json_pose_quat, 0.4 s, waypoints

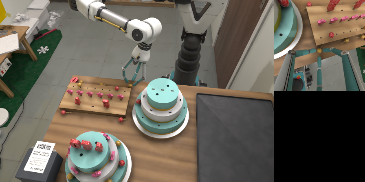R 422 -261 860, 25 -26 -93, -60 -80 6, 29, tips 0 -21 199, 18 10 200, -18 11 200. Base. Camera 1039 -29 1638, -58 -20 -79, -27 96 -4
{"arm": {"position": [0.422, -0.261, 0.860], "rotation": [0.085, 0.934, -0.307, 0.161], "gripper": 0.029, "thumb": [0.000, -0.021, 0.199], "index": [0.018, 0.010, 0.200], "middle": [-0.018, 0.011, 0.200]}, "base": [0.000, 0.000, 0.000]}

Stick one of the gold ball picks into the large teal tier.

{"arm": {"position": [0.428, -0.267, 0.840], "thumb": [0.000, -0.020, 0.199]}}
